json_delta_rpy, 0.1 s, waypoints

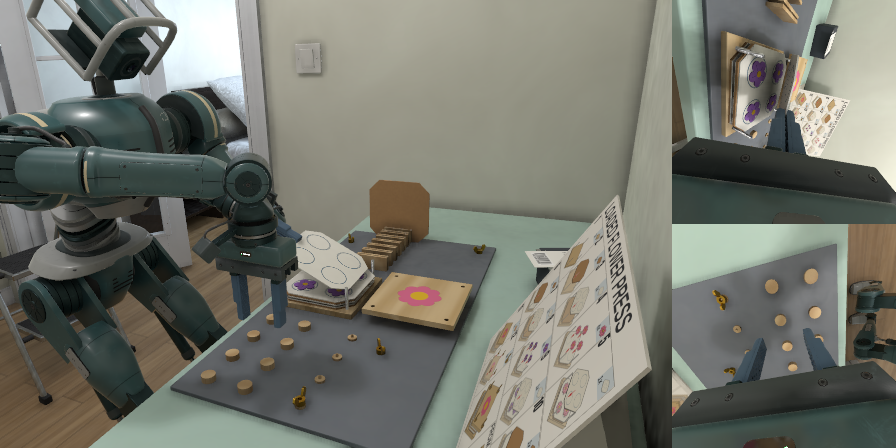R 562 -261 857, 0 0 -100, -100 0 0, 53. L 478 -10 873, 90 1 -43, 43 1 90, 1. Base. Camera 959 -818 1232, -41 85 -33, 91 42 -4

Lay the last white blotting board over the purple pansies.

{"right": {"position": {"x": -0.4, "y": 0.8, "z": -0.5}, "rotation": {"roll": 0.4, "pitch": 0.0, "yaw": 0.4}}, "left": {"position": {"x": 10.9, "y": -1.0, "z": -9.0}, "rotation": {"roll": 0.1, "pitch": 0.0, "yaw": -0.1}, "grip": 0.00}, "base": {"forward": 0.2, "left": 0.3, "turn_left": 0.0}}
